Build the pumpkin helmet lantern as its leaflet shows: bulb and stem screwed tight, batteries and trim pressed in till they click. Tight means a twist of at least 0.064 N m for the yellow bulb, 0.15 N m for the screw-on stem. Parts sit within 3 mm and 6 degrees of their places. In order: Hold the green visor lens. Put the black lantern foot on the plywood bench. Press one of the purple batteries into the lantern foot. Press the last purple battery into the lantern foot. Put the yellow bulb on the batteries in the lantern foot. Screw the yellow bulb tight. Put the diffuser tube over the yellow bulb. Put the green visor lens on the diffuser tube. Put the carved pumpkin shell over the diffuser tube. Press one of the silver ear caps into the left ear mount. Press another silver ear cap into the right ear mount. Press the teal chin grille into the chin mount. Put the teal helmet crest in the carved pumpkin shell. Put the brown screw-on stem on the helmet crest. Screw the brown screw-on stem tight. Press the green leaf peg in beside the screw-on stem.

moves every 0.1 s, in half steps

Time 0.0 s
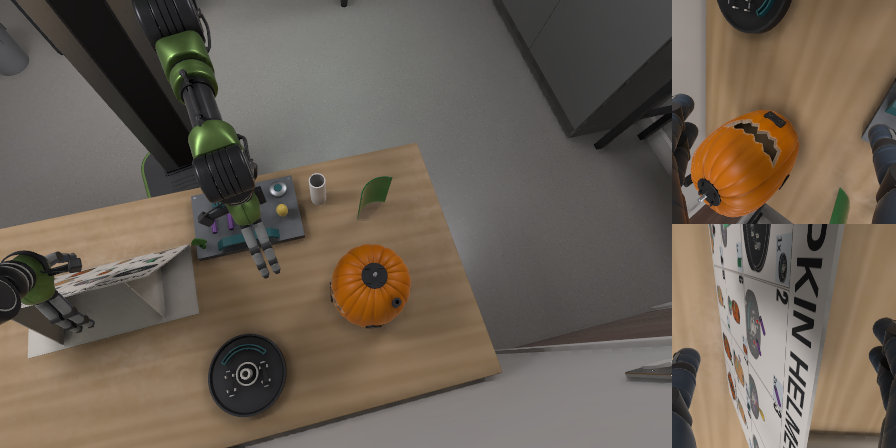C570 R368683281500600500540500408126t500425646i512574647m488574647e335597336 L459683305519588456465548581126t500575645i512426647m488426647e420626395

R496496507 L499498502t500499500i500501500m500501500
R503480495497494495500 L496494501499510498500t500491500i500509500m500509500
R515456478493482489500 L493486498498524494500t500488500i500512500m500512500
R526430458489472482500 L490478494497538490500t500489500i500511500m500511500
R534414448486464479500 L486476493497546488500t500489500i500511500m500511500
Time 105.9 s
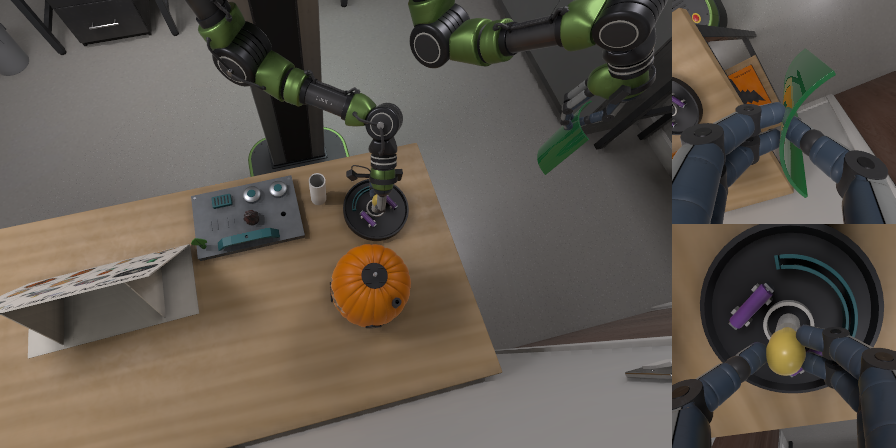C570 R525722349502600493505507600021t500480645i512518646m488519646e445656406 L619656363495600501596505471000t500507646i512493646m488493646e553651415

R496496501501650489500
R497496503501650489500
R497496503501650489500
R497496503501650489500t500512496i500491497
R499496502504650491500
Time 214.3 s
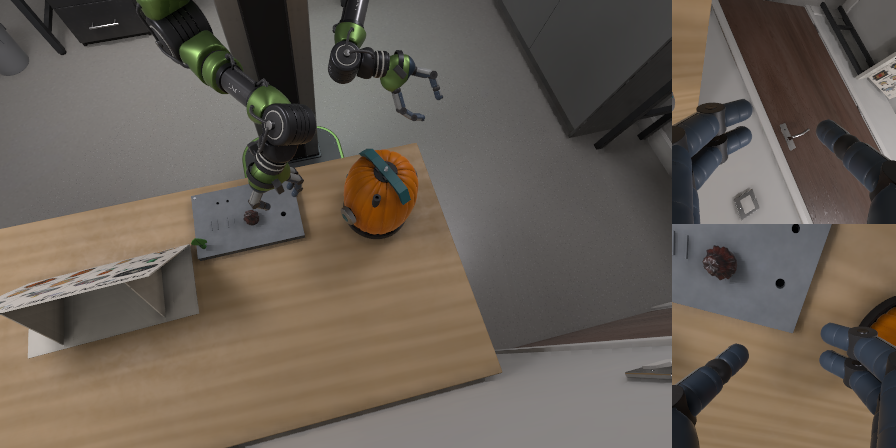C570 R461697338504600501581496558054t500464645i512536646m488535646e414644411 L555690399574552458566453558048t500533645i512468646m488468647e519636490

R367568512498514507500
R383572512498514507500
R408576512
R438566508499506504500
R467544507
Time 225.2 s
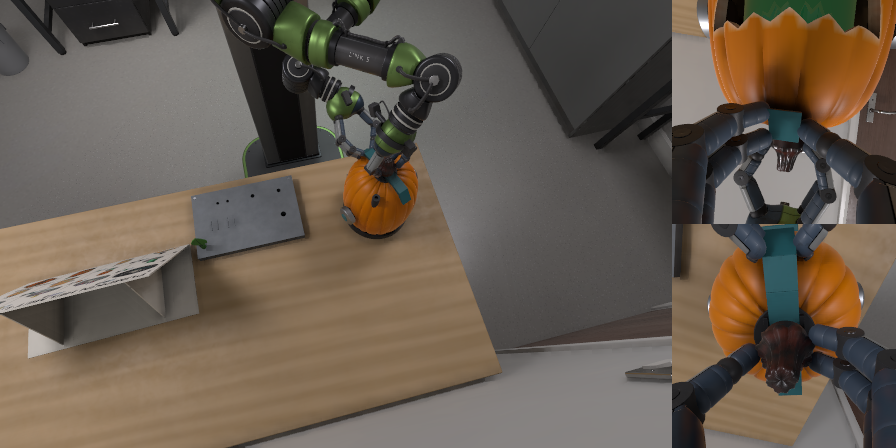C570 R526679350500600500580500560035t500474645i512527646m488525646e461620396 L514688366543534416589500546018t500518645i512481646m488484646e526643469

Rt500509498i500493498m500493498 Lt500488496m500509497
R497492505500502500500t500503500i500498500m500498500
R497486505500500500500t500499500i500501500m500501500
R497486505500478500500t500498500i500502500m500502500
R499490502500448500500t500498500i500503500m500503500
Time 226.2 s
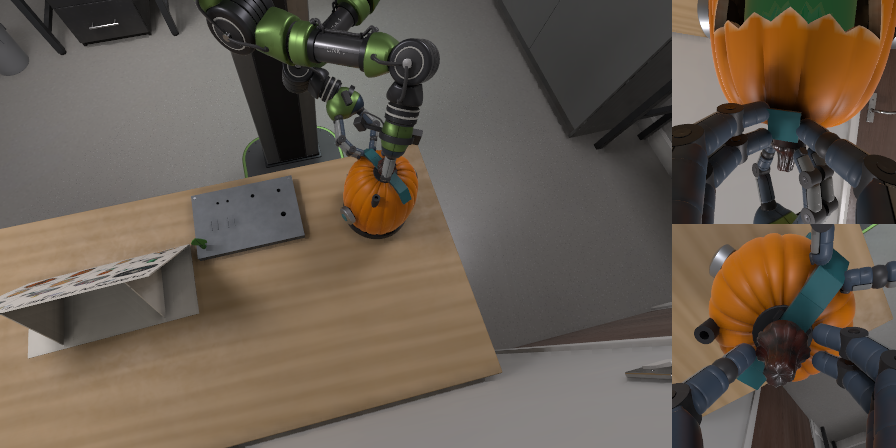C570 R526678350499600501513499599043t500469645i512530646m488529646e451629401 L514688366543534416589500546018t500518644i512481646m488484646e526643469

R498498501498358499500
R498498501498358499500
R498498501498366499500
R499498498497400497500
Rt500500501
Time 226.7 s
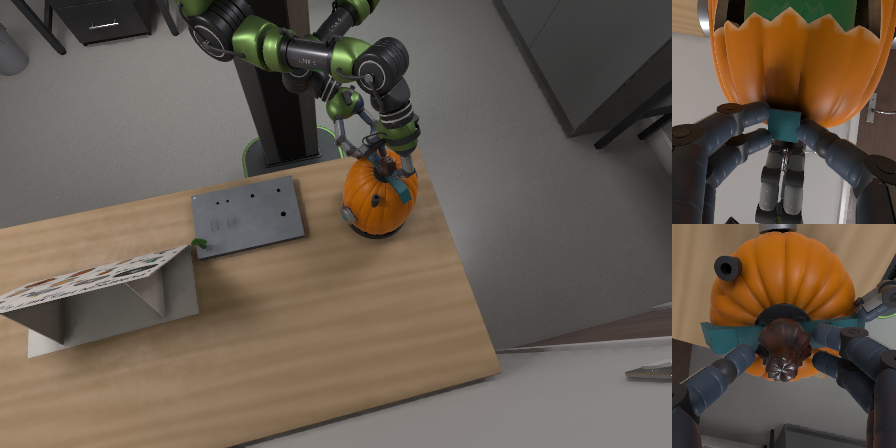C570 R526678350499600500435499576043t500469644i512530646m488529646e440636403 L514688366543534416589500546018t500518644i512481646m488484646e526643469

hold
Rt500499500i500501500m500501500
Rt500499500m500502500
hold
R497498503500502500500t500503501i500497501m500496501
R496498501500514500500t500504501i500496501
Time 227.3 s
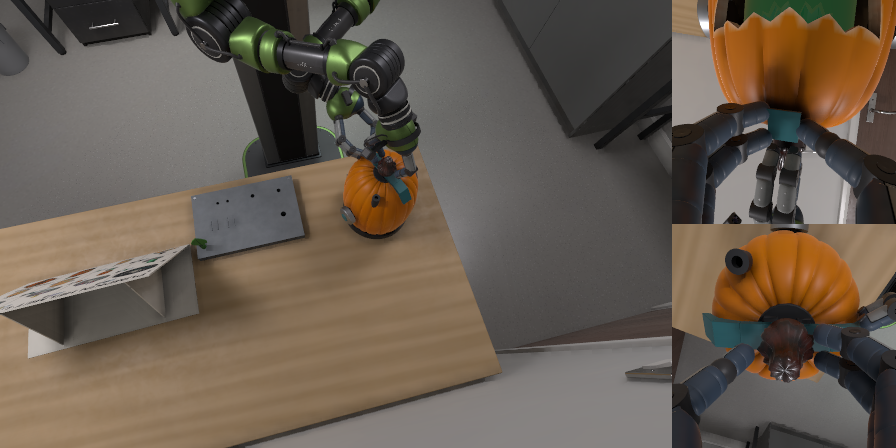C570 R526678350500600499430500572044t500469645i512530646m488530646e439636403 L514688366543534416589500546018t500518644i512481646m488484646e526643469

R496498501500534500500t500504500
R496500501500570500500t500505500i500495500m500498500
R497502503500606500500t500504499i500498499m500497499
R496502501500632500500t500509498i500494499m500493498
R496502501500644500500t500514496i500491498m500490497
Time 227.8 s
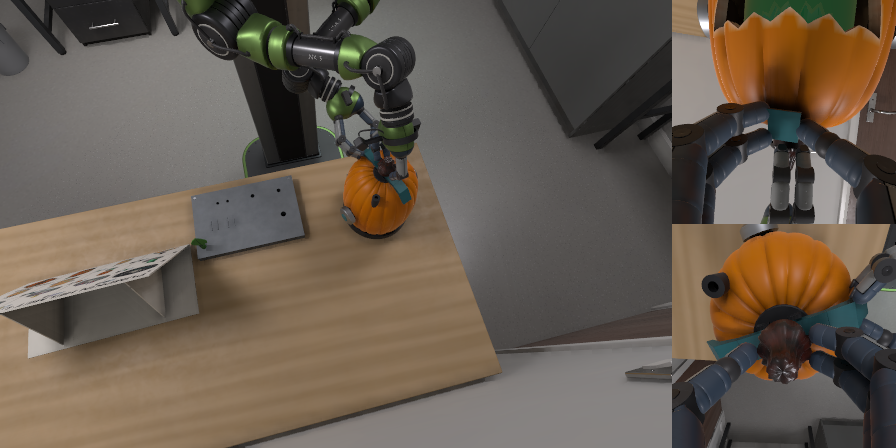C570 R526678350500600501469499595038t500471646i512527647m488526647e443634403 L514688366543534416589500546018t500518644i512481646m488484646e526643469

R496502501498648501500i500491498
R497502503498650501500t500515496i500491498m500490498 Lt500490497i500511496
R497502503499650502500
R497502503499644502500t500514496
R495502503499608504500
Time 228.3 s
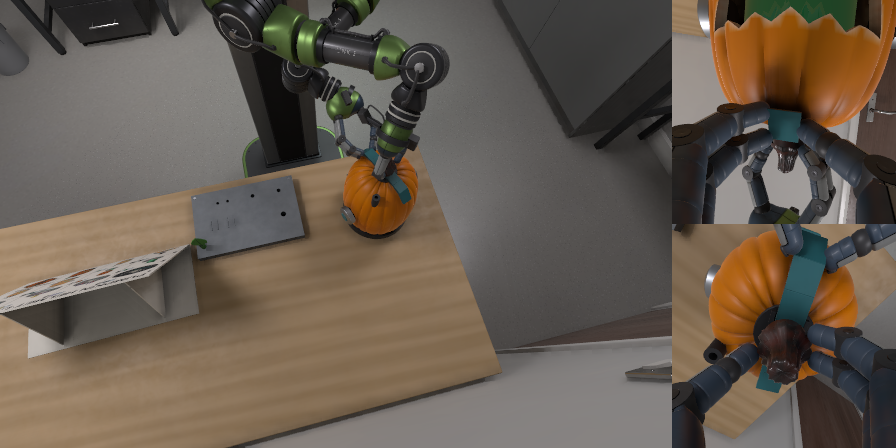C570 R526678350501600501560499580036t500472645i512526646m488525646e457625399 L514688366543534416589500546018t500518645i512482646m488484646e526643469

hold
hold
hold
hold
hold
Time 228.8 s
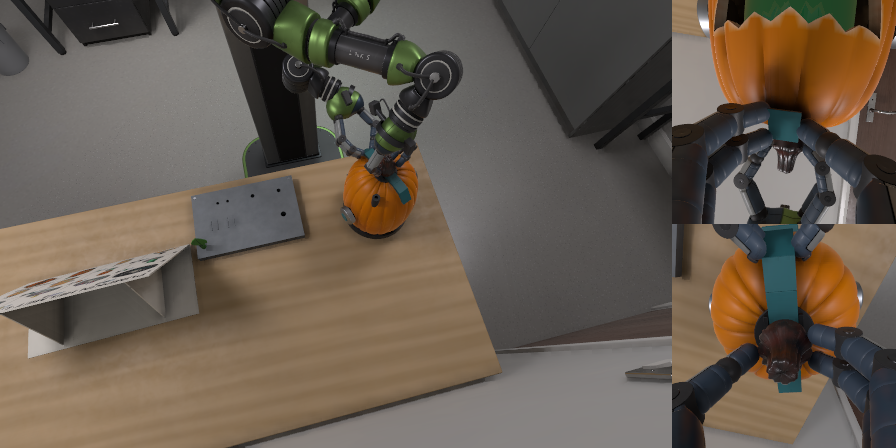C570 R526678350500600500580500560036t500473645i512526646m488526647e461620396 L514688366543534416589500546018t500518645i512482646m488484646e526643469

R497498503502502499500t500510497i500493498m500492498
R497494503502500499500t500504499i500498499m500497499
R497494503502476499500t500499500i500501500m500501500
R497496503500446500500t500498500i500502500m500502500
R499496502500410500500t500497500i500503500m500503500 L496500501
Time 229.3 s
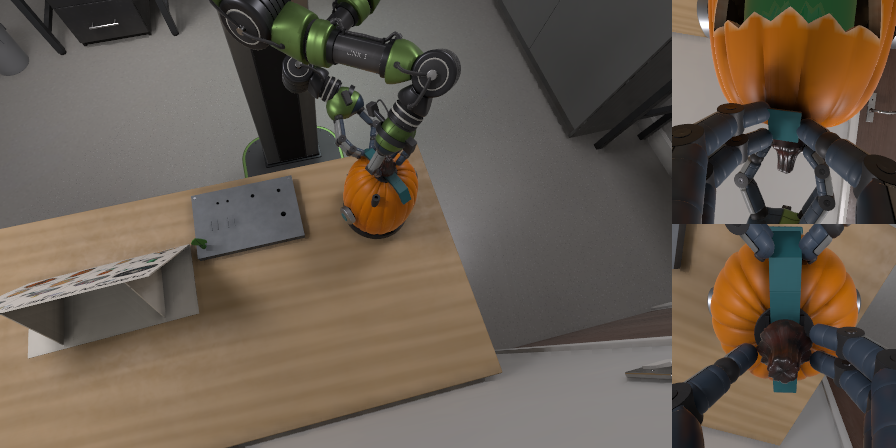C570 R526678350500600501571500570040t500471645i512528646m488527647e460622397 L514688366543534416589500546018t500518645i512482646m488484646e526643469

R499498502500386500500t500497500i500503500m500503500
R499498502500370500500t500498500m500504500
R498500501498362499500
R498500501498358499500i500501500
R498498499498358499500
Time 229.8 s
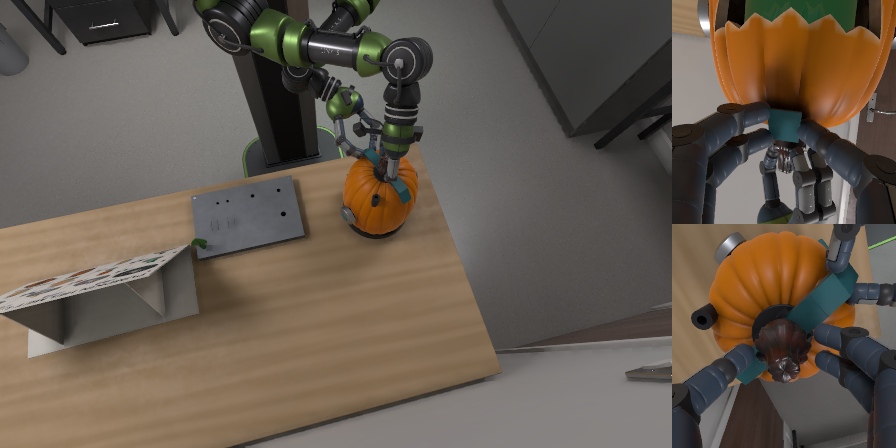C570 R526678350499600501494498600045t500468645i512530646m488531647e449631402 L514688366543534416589500546018t500518645i512482646m488484646e526643469

R498498499498358499500
R498498499497366497500
R498498499497400497500
R498498501497440497500
R498498501
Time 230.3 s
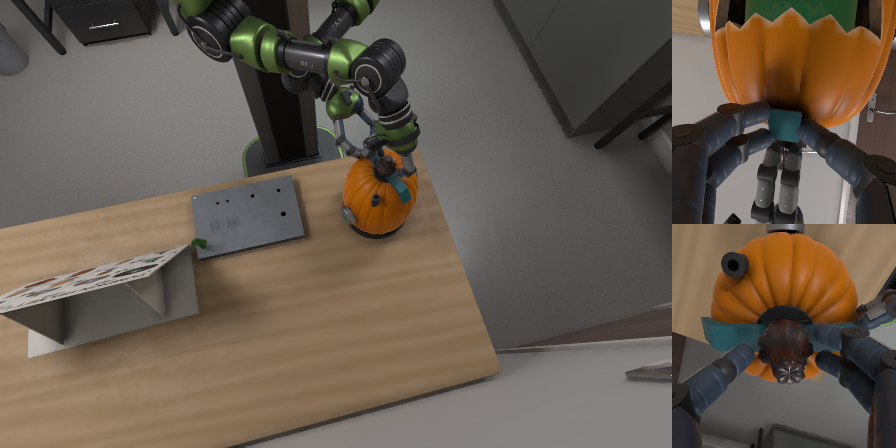C570 R526678350499600500431500573045t500468645i512531646m488531647e439636403 L514688366543534416589500546018t500518645i512482646m488484646e525643469

hold
hold
hold
R498498501502516499500t500504500i500496500m500496500
R496498501502536499500i500495500m500495500
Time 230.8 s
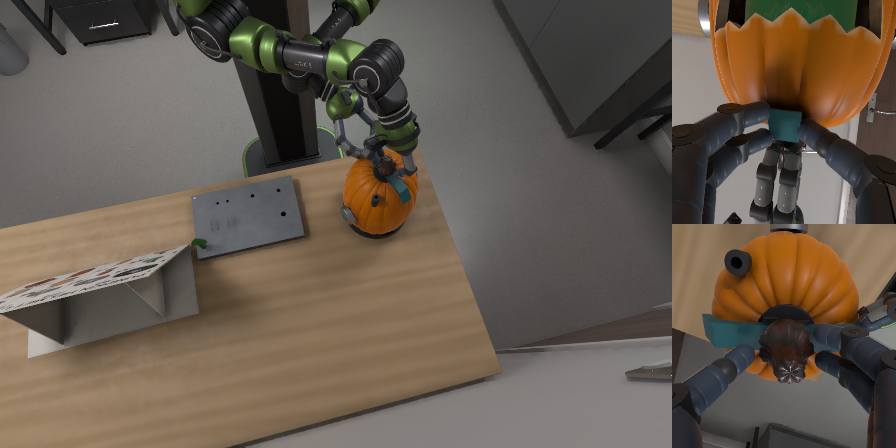C570 R526678350500600500432500573043t500470645i512529646m488530647e439636403 L514688366543534416589500546018t500518645i512482646m488484646e525643469

R496500501500572500500t500505500m500495500
R496500501500606500500t500504500i500495500m500495500
R498502501500630500500t500499500i500495500m500495500
R496502501498644501500m500495500
R498502501498648501500t500504499i500499499m500498499
